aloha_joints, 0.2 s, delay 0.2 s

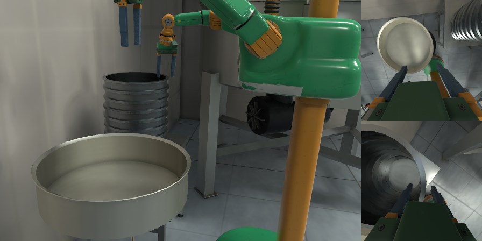R joints 111 40 -123 58 -76 80 -106, 467 -318 327, 9 -15 -98, -87 -49 -1, 50. L joints 134 13 -132 41 138 -106 19, 424 168 495, 0 0 -100, 0 -100 0, 80. Torso joints 626. Camera 85 987 547, 22 -93 -30, -97 -24 3
[2.341, 0.227, -2.303, 0.719, 2.417, -1.844, 0.327, 1.00, 1.946, 0.693, -2.148, 1.019, -1.320, 1.396, -1.846, 0.63, 0.626]

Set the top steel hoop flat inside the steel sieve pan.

[2.342, 0.228, -2.303, 0.721, 2.417, -1.843, 0.328, 1.00, 1.883, 0.705, -2.153, 1.042, -1.340, 1.323, -1.824, 0.63, 0.626]
